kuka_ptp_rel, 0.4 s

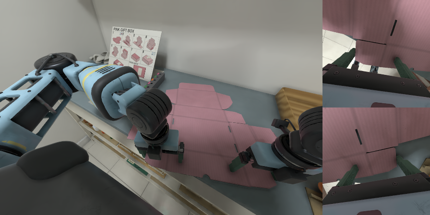R joints 121 43 -84 121 92 -93 61, 435 -161 14, 0 3 -100, 30 -96 -2, 110. L joints 128 39 -91 137 91 -82 115, 349 105 12, 3 -12 -99, 29 -95 12, 110. Torso joints 318. Base. Head 27 43. Camera 215 38 373, 65 34 -69, 46 -89 0

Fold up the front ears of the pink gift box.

R: PTP_REL {A1 1.44, A2 -0.45, A3 1.34, A4 -0.10, A5 2.08, A6 -1.44, A7 0.55}
L: PTP_REL {A1 1.50, A2 -0.61, A3 1.83, A4 -0.65, A5 2.82, A6 -1.05, A7 0.00}
